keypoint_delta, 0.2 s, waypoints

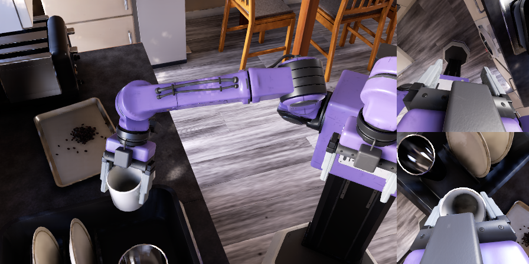R -163 705 541, -19 90 -39, -95 -6 31, 80. L 278 554 445, 0 100 0, -89 0 46, 94. Camera 1792, 0 70 72, 100 0 0

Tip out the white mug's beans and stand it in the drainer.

R518543458495490487514498480 L501500500499499500499500500
